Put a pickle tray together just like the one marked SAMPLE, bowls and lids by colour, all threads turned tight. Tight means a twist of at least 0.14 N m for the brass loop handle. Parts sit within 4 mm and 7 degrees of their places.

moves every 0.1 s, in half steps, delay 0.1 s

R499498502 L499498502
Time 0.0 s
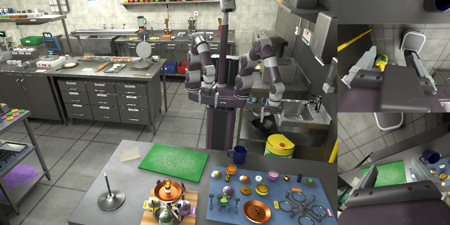C530 R556686591500600501591501459094e544594649 L649707563500600501409499541094e634598607

L496498501499494502500
L491496497496486507500
L486496494493480511500
L486496494491476513500
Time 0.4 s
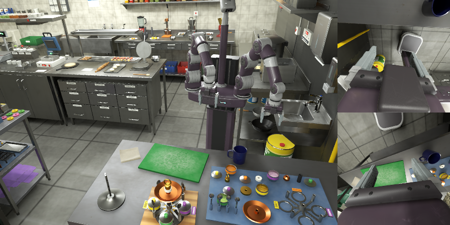C530 R556686591500600501591501459094e544594649 L647707562495600498405496532094e635598607

L486496494494476514500
L485496492494476514500
L487496491491476513500
L488496493493478512500
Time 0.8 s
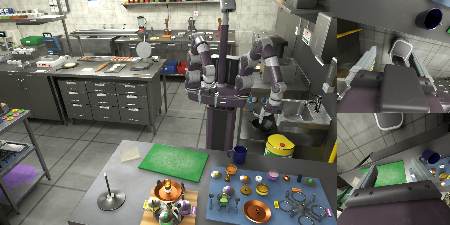C530 R556686591500600501591501459094e544594649 L644707560486599491402487515094e636598608

L491496497495484510500
hold
hold
hold
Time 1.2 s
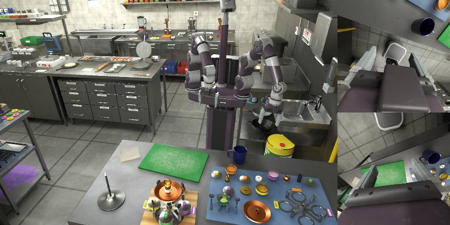C530 R556686591500600501591501459094e544594649 L643707559482598488402483508094e636598608

hold
L497498503
L495496506
hold
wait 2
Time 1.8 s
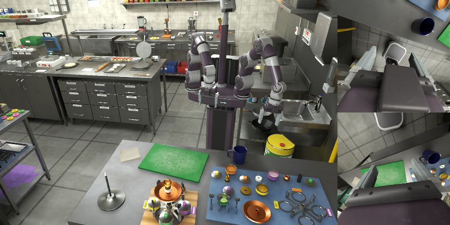C530 R556686591500600501591501459094e544594649 L643707560482598488402483508094e636597609

B500499502
B500497506
B499495512
B499492518
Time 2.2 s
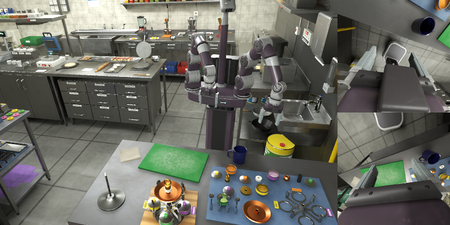C530 R556686590500600501592501461094e543594649 L644707561483598488402483506094e636597610

B499489524
B499486530
B498484536
B498482542
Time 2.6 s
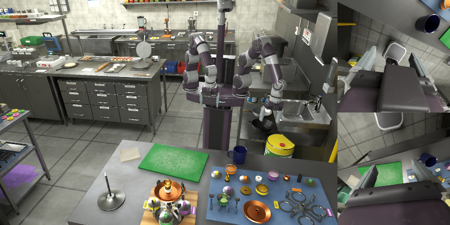C530 R558686591500600501595501469094e540594648 L648707570484598486401483498094e636597618

B498479547
B498476552
B498475557
B498473562
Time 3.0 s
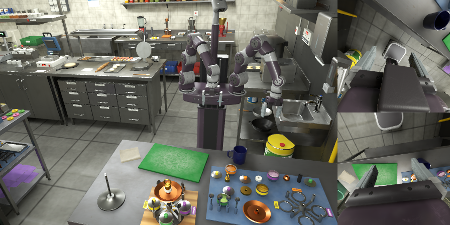C530 R563686592499600501599501484094e536594645 L655707585486598484403483483094e635597630

B498471565
B498468569
B498467573
B498466576
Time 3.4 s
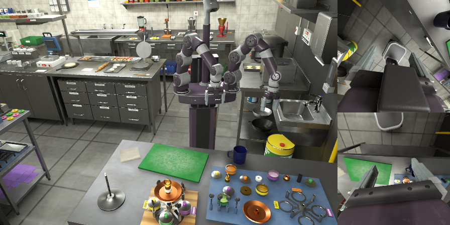C530 R568686595499600501600501505094e530594641 L659707606489598481409483463094e631597647

B498465578
B498464581
B498464583
B498463584
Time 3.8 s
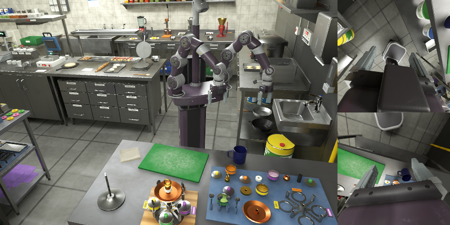C530 R573686599499600500596501529094e525594635 L659706632494598479420483442094e622597665

B498462585
B498461586
B498461586
B498461586
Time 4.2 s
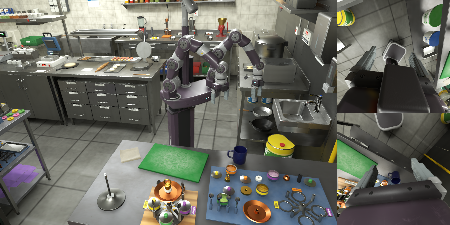C530 R577686604499600500585501552094e522594627 L651706659500598479438483424094e607597680

B498462585
B498463583
B498463582
B498465579
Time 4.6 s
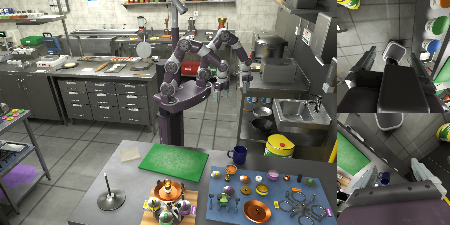C530 R579686610499600500569501572094e520594618 L638707682505598479459483410094e589597692

B498466577
B498467574
B498468571
B498470567
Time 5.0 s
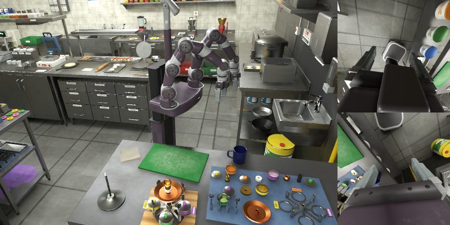C530 R580686616499600500551501586094e521594611 L621706699510598481480483403094e572597698

B498472563
B498474558
B498475554
B498478549
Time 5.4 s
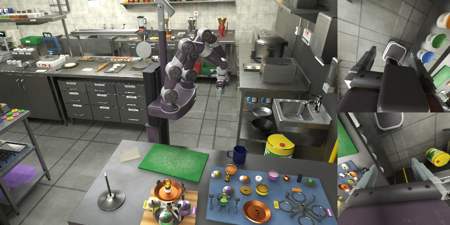C530 R580686621499600500535501594094e522594605 L605706709513598483498483401094e557597700

B499480544
B499483539
B499486533
B499488527
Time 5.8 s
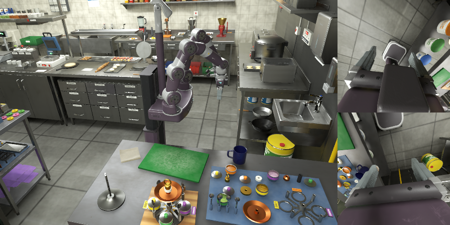C530 R579686624499600500524501597094e524594602 L594706715515598485509483402094e547597700

B499490521
B499493515
B499496509
hold
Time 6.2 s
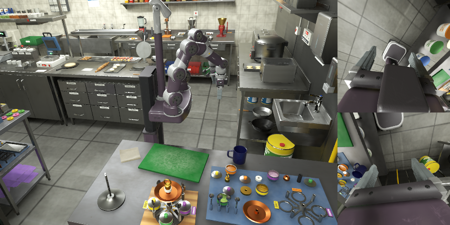C530 R579686625499600499519501598094e525594600 L589706717516598486514483402094e543597699

hold
hold
hold
hold
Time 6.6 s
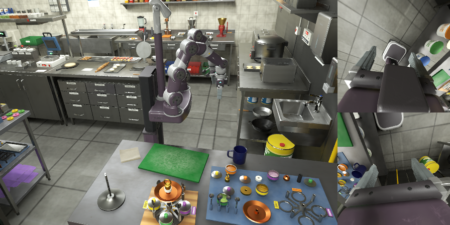C530 R579686625499600499519501598094e525594600 L589707717515598485514483402094e543597699

R498506480498498499500
R503514460495496497500
R505524434491492497500
R508532414485490498500
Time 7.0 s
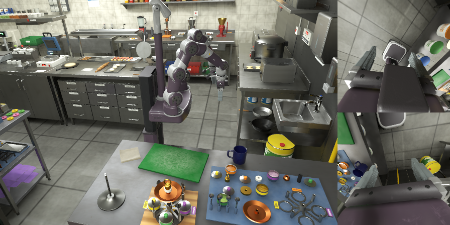C530 R580690617500600496516504599094e525594598 L589707717516598485514483402094e543597699

R509538403480484497500
R511542397479478498500
R510540395477476501500
R509538397475474501500
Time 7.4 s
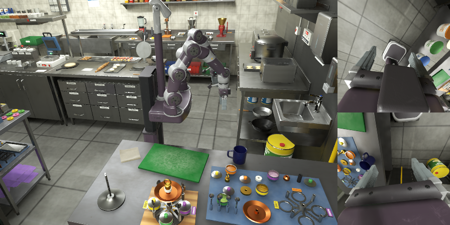C530 R582699596502598482501518598094e530596595 L589707717516598485514483402094e543597699

R509536403476472503500
R508534408476472505500
R507532412477472507500
R506530417478470509500
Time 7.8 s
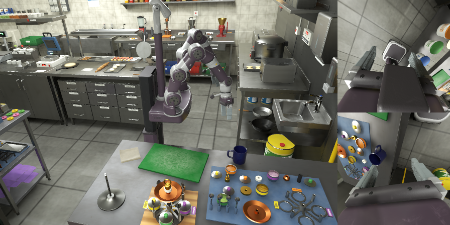C530 R584707576503594467480533592094e537600591 L589707717516598485514483402094e543597699

R508528421478470511500
R506528421478472511500
R506528421479472513500
R506526423481472514500
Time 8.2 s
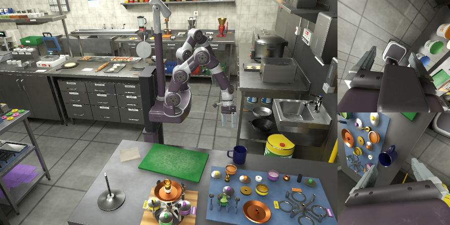C530 R586713559502589455458542580094e544605586 L589707717516598485514483402094e543597699

R506526423482472516500
R507526425482472516500
R507526425482472516500
R507526425482472518500
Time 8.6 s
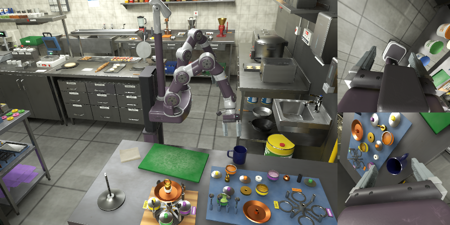C530 R587719543502583445437544564094e550612580 L589707717516598485514483402094e543597699

R507528425483474520500
R507528425483474520500
R506526423483474522500
R506528423486474523500
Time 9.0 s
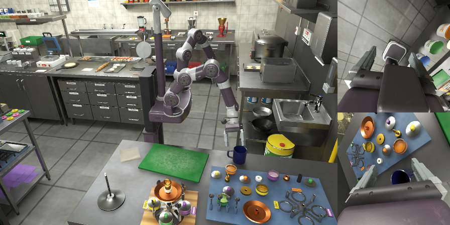C530 R589726527500577436420538546094e556620572 L589707717516598485514483402094e543597699

R508528421486476523500
R507530419486476523500
R508532416488476524500
R510532414489476526500
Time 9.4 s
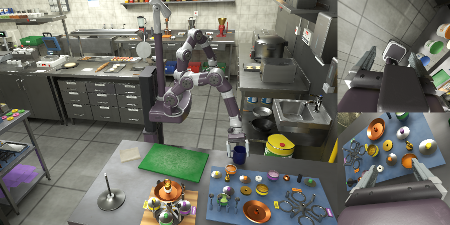C530 R590733509498571430407525528094e560631562 L589706717516598485514483402094e543597699

R510534407489478526500
R507536406489478526500
R508532414492482521500
R507528425494486516500
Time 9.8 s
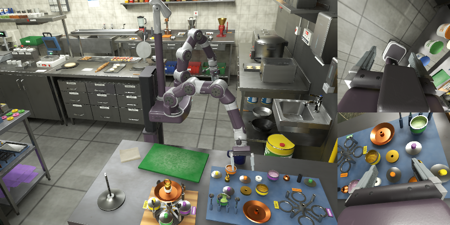C530 R592741490495566425401507513094e562644551 L589706717516598486514483402094e543597699

R506520444495490512500
R505514461497492509500
R504504478
R500500494
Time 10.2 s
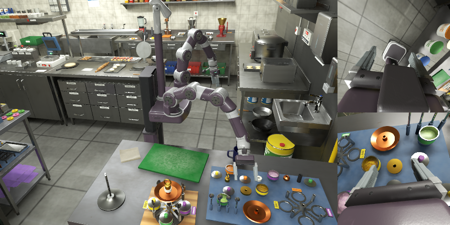C530 R593745481494565424400499508094e562651546 L589706716516598486514483402094e543597699

hold
hold
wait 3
R498496501
hold
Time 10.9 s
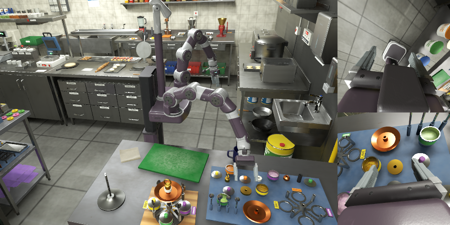C530 R593745481494565424400500508094e562650546 L589706717516598486514483402094e543597699

hold
hold
R498508492498500501471
R499518482
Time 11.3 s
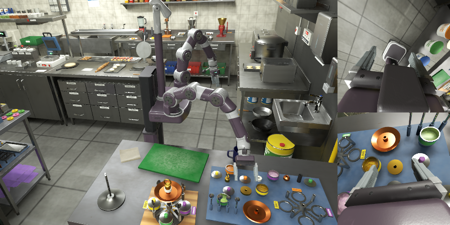C530 R593745480494564424400500508073e562651546 L589706717516598486514483402094e543597699

R497528476
R496536474
R496534480
R498528488
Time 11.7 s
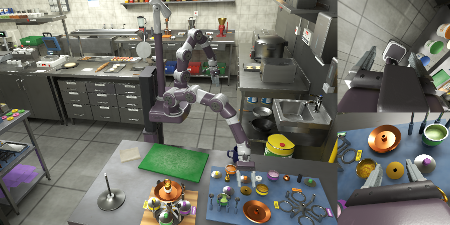C530 R593752475494564424400499508065e562660543 L589706716516598486514483402094e543597699

R499520496
R498514499
R498508501
R498504501
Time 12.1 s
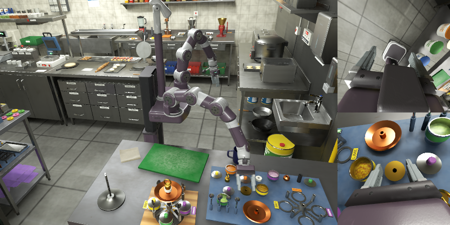C530 R593756474494564423400500508065e562664542 L589706717516598486514483402094e543597699

R498502501
R498502501
R498500501
hold
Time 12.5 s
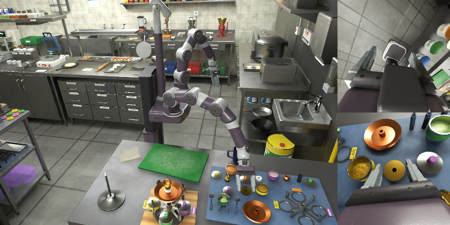C530 R593757474494564423400500508065e562664542 L589706717516598486514483402094e543597699

R498498501499500498460
R498498501499500498460
R498498501500500500460
R498498501500500500490
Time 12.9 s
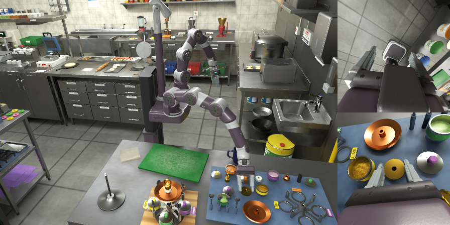C530 R593757474494564423400500507053e562664542 L589706717516598486514483402094e543597699

R498496501500500500490
R498498501500500500490
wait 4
R498484501
R496472501
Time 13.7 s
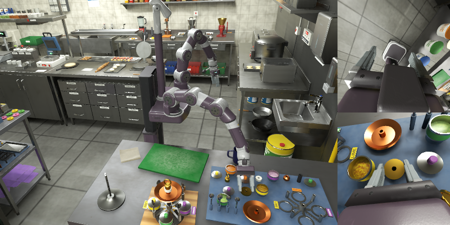C530 R593757474494564423400500507053e562663542 L589706716516598486514483402094e543597699

R488458502502502501500
R475450501503506503500
R459440502506510505500
R442436501506512507500
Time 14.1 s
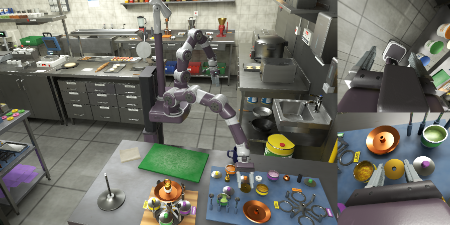C530 R589748474492565425401498510053e560652542 L589706716515598486514483402094e543597699

R425434501506514507500
R411434502506516507500
R402438502508516506500
R398442499508518506500
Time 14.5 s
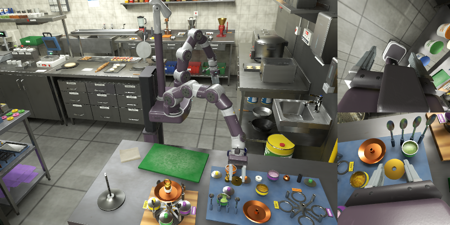C530 R573735475482569429402494519053e552636541 L589706716515598486514483402094e543597699

R394448500506520507500
R394454502506522505500
R392458503506524505500
R390460502505526503500
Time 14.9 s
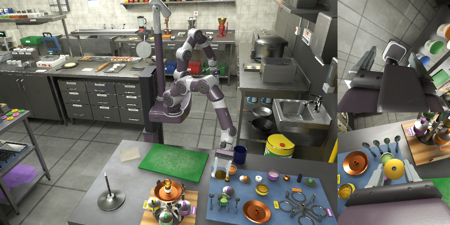C530 R551724475470571436406490532053e541624540 L589706716515598486514483402094e543597699

R388462502503528503500
R388464502503528503500
R389468504501528502500
R388468502498528501500
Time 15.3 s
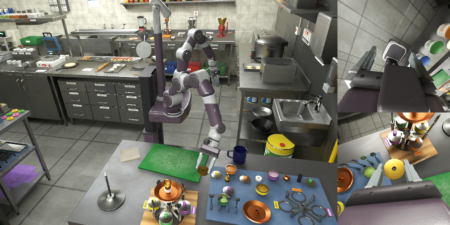C530 R528717475458572445414488550053e529616539 L589706716515598486514483402094e543597699

R386470503498530501500
R389474504499532502500
R389476504496532501500
R389478504496530501500e452484485 Le500502500
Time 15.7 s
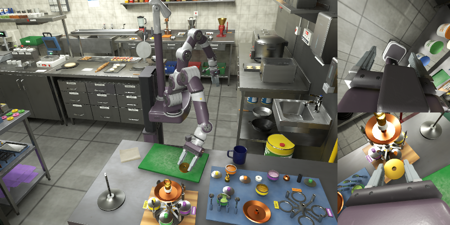C530 R504712476447572455427488567053e518612538 L589706716516598486514483402094e543597699

R386478503494530502500
R386480503494532502500
R387482505492532502500
R389484504492530502500
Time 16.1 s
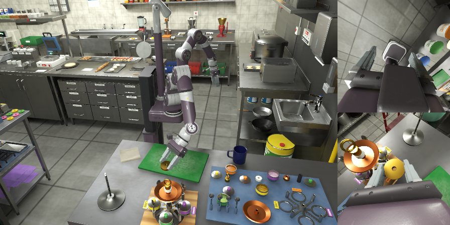C530 R480708477438570465444491582053e507610535 L589706716516598486514483402094e543597699

R389486504492530502500
R387488505493530504500
R387490505493530504500
R389494504493530504500
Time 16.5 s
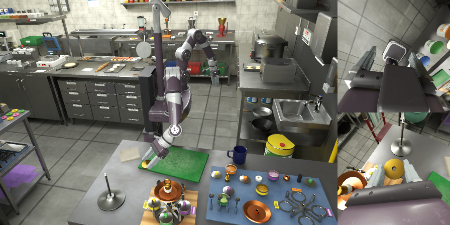C530 R456706477430568477464495593053e496612533 L589706716516598486514483402094e543597699

R389496504493528504500
R390498503493524504500
R402500502495520504500
R418502504497516503500
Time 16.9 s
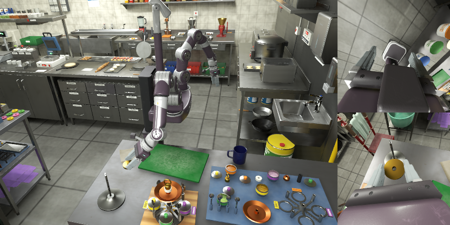C530 R433706478425566488483498598053e484617530 L589706716516598486514483402094e543597699

R438504502497510503500
R456502501497506503500
R478498502
hold
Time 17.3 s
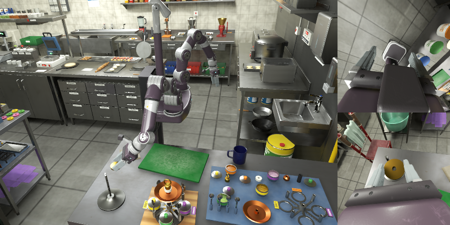C530 R420707478424564492490500599053e479620528 L589706716516598486514483402094e543597699

hold
hold
hold
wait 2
R502496501
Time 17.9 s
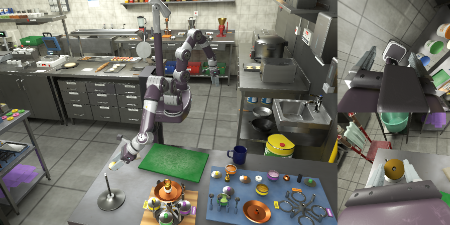C530 R420707478424564492490500599053e479620529 L589706716516598486514483402094e543597699

hold
hold
hold
R488498493
R475498485
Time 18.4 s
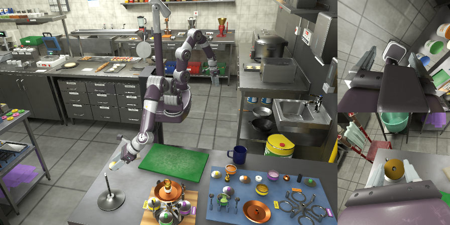C530 R419707478424564492490500599053e478620528 L589706716516598486514483402094e543597699

R463500475
R458504473
R464504477
R475502485
